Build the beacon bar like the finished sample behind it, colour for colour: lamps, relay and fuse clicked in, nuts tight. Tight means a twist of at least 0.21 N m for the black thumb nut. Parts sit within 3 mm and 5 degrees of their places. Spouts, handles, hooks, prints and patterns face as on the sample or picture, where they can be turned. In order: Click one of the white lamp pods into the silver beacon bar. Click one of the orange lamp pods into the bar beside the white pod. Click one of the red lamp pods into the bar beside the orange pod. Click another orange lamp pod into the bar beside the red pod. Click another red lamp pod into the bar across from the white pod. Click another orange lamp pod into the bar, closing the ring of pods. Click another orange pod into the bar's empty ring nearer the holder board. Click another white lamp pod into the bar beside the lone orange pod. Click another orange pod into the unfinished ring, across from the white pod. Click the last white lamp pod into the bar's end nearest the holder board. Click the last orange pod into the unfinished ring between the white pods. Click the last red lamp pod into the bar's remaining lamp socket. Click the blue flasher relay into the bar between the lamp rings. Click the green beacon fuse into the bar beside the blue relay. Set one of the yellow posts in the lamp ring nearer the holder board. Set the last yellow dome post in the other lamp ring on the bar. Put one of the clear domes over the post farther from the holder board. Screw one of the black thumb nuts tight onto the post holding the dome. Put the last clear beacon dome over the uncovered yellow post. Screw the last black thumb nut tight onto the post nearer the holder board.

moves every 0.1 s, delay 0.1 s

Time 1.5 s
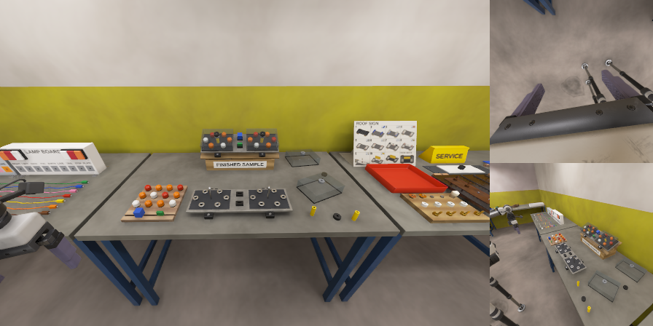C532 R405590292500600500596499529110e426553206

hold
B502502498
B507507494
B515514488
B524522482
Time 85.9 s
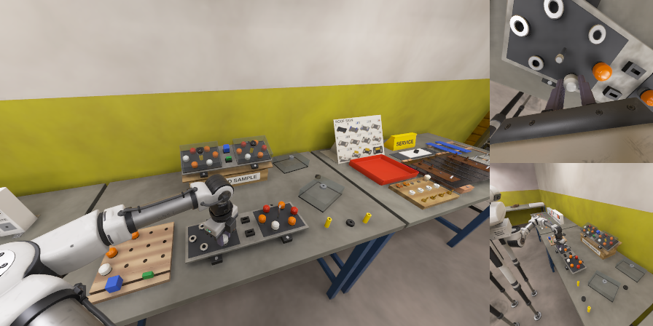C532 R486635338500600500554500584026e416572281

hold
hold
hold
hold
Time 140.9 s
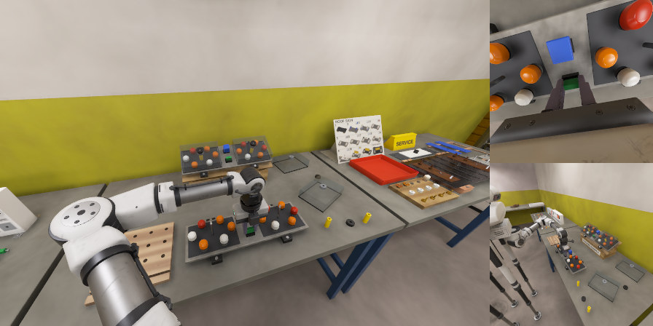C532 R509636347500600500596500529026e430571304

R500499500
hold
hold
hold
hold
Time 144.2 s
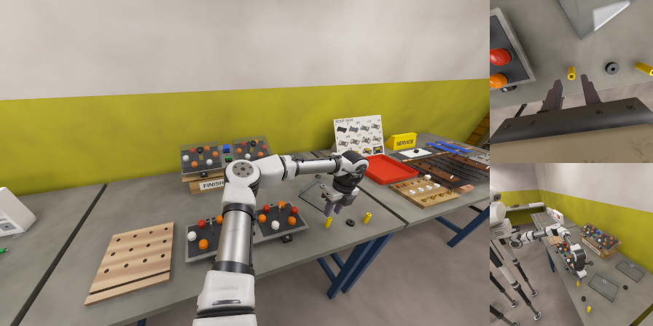C532 R589630361500600499596500529036e502569336

hold
R500511499
R500521498
R500526498
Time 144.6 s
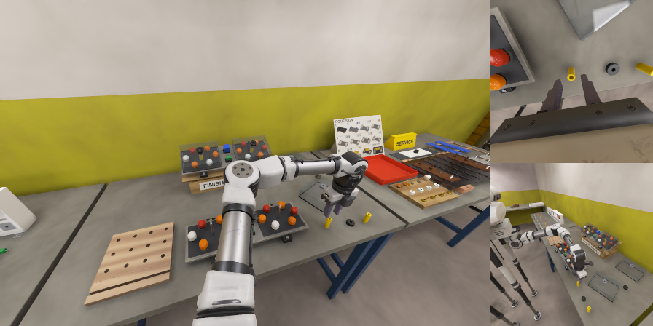C532 R589632361500600500596500529036e502569336

R500523499e499507501
R500518500e501505501
R500513500
R500507500
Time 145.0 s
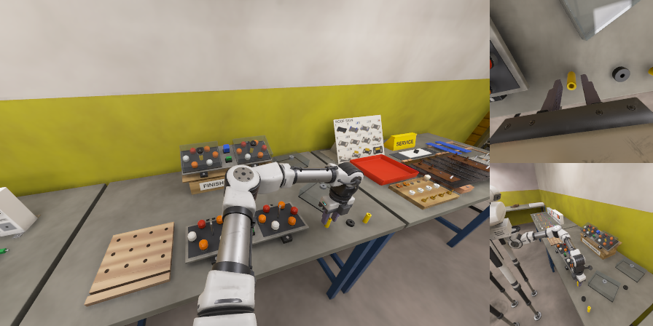C532 R589641361500600500596500529036e502573337

hold
hold
R500500500501500500475
hold
hold
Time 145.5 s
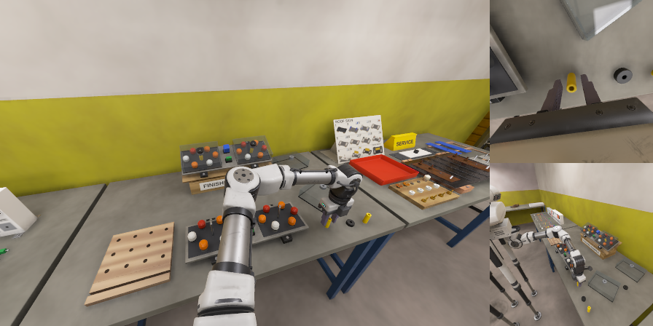C532 R589642361500600500596500529036e502574337

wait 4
R500500500500500500494
hold
hold
R499490500
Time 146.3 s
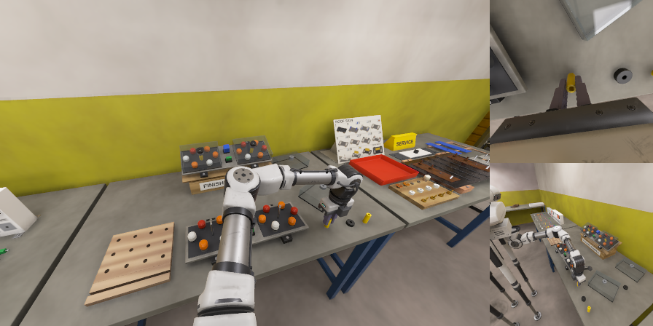C532 R589642361500600500596500529016e501574337

R495480499
R483470497
R469467496
R457468495e458479493
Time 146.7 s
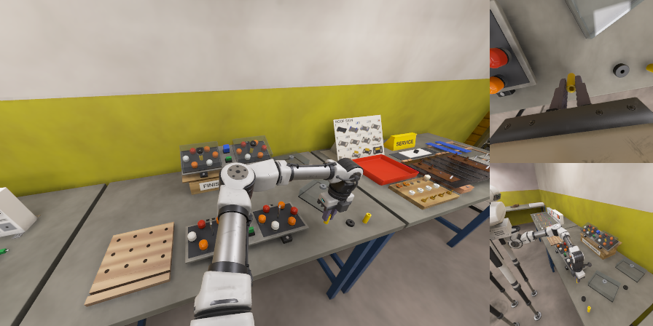C532 R584634360500600501596499529016e498571337

R450473493e452481490
R447478492e449484487
R445482492e449488485
R444485492e449490482
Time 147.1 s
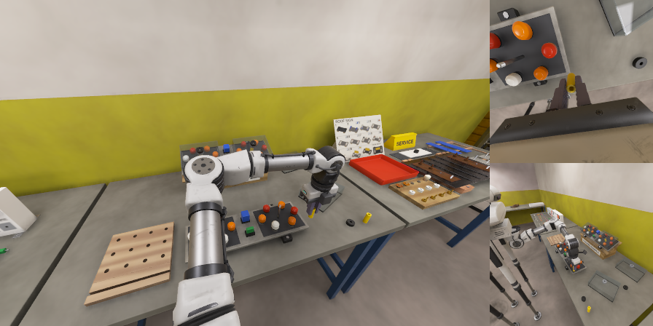C532 R564623357501600501596499529016e480563333

R443486493e450493479
R443487493499500501500e451495476
R443488492e452494472
R444488492
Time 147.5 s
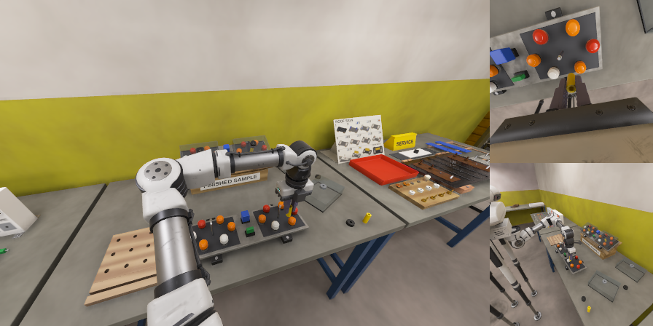C532 R542617354500600501596500529016e459560324

R443488492
R443489492
R443490492e460501463
R443490492e463501461
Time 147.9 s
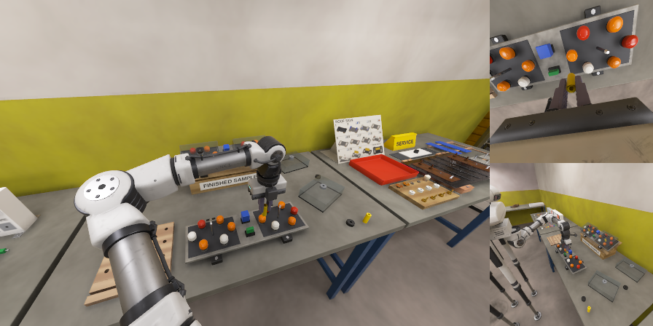C532 R519613351500600500596500529016e440560311

R443490492e466501459
R443491492e469504459
R443493493e472505459
R444496492e475508460
